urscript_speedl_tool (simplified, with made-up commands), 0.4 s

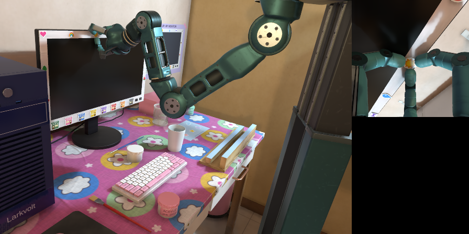R -277 102 994, -85 -2 53, 1 -100 -1, 17, tips 0 -17 136, 14 8 137, -14 8 137. Base. Camera 548, 4 36 93, 99 -11 0

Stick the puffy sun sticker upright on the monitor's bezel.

speedl(in_tool([0.001, 0.000, 0.011, 0.00, 0.00, 0.00]), a=5)
rq_move(252)
set_thumb([0.000, 0.000, 0.000])
set_index([0.000, 0.000, 0.000])
set_middle([0.000, 0.000, 0.000])
set_base([0.000, 0.000, 0.000])
